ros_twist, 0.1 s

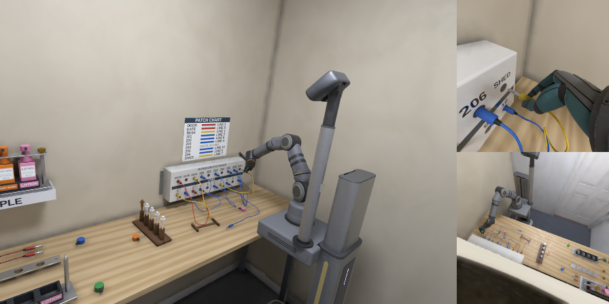R 608 -164 190, 53 1 -85, 3 -100 0, 3, tips 15 29 105, 13 50 106, 6 38 53. Base. Camera -523 1114 777, 69 -67 -26, -67 -74 11

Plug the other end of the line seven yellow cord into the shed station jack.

twist: {linear: {x: 0.024, y: -0.006, z: 0.008}, angular: {x: 0.00, y: -0.05, z: 0.03}}
gripper: {position: 0.000}
thumb: {thumb_x: 0.000, thumb_y: 0.000, thumb_z: 0.000}
index: {index_x: 0.000, index_y: 0.000, index_z: 0.000}
middle: {middle_x: 0.000, middle_y: 0.000, middle_z: 0.000}
cmd_vel: {linear: {x: 0.000, y: 0.000}, angular: {z: 0.00}}
